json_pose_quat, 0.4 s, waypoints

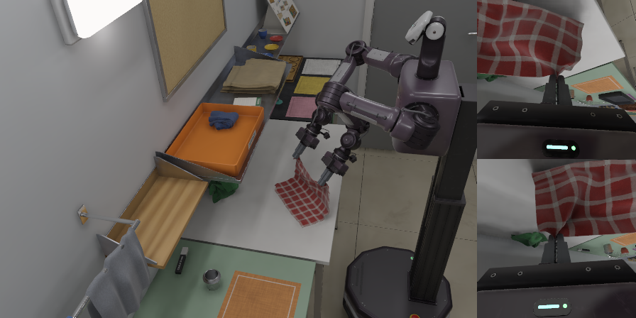R 531 -55 171, 48 40 -78, -64 77 0, 2. L 394 112 171, 48 40 -78, -64 77 0, 2. Base. Camera 258 1483 1324, 27 -76 -59, -96 -28 -8
{"right": {"position": [0.531, -0.055, 0.171], "rotation": [0.309, -0.324, 0.887, 0.112], "gripper": 0.002}, "left": {"position": [0.394, 0.112, 0.171], "rotation": [0.311, -0.323, 0.887, 0.113], "gripper": 0.002}, "base": [0.000, 0.000, 0.000]}

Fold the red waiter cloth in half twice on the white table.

{"right": {"position": [0.540, -0.046, 0.212], "rotation": [0.348, -0.307, 0.878, 0.121], "gripper": 0.000}, "left": {"position": [0.406, 0.123, 0.211], "rotation": [0.344, -0.307, 0.879, 0.123], "gripper": 0.001}}
